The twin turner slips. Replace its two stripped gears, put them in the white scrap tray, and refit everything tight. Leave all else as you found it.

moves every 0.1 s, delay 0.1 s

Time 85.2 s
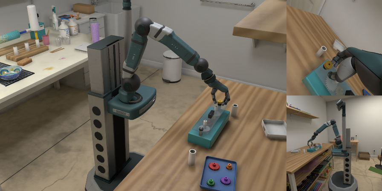C529 R607702602501600500595499470026t513530623i524572625m506569625e506606630

R503501512500497501500t501495501
R505501513500497500500i500493500
R503501513500497500500i500492499
R501500513i500493499
R500500513500497501500i500494499
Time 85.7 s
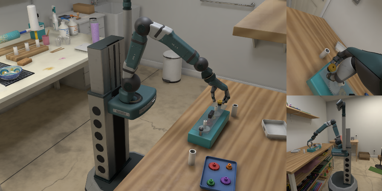C529 R608702607501600500597499474032t515525624i524570626m506573626e505606631

R498501512m501495499
R498501510500498500500i500501500m501493498
R501501505i500503500m500491498
R507500499m500490498
R514500493501501501500m499491498
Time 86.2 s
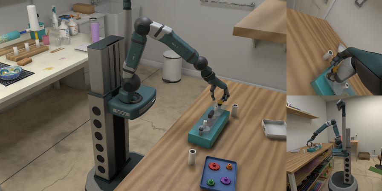C529 R609702611500600499597499478031t515524624i524568625m507572626e505606632

R516500488501502500500m499493498
R510500487500502500500m499500500
R502500489500502500500m500504501
R497500490500502500500
R497500489500502499500t495505499
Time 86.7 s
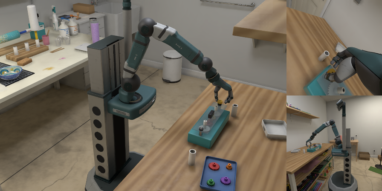C529 R613702606499600500597501474033t519520625i524569625m506567625e510607630

R500500488500502499500t494507498
R504500488500502500500t495508498m500501500
R505500491t496510498
R504500495t499511499
R493499499500501499500t501510499
